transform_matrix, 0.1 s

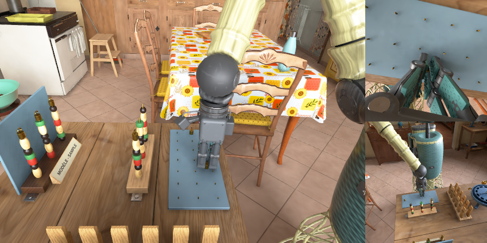R 494 -170 26, 0 0 -100, -16 -99 0, 6. Camera 613 266 427, -10 -84 -54, -100 9 4
matrix: 0.987 -0.164 -0.001 0.494 -0.164 -0.987 -0.003 -0.170 -0.001 0.003 -1.000 0.026; gripper: 0.006

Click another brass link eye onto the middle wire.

matrix: 0.987 -0.164 -0.002 0.497 -0.164 -0.987 -0.004 -0.170 -0.001 0.004 -1.000 0.052; gripper: 0.000
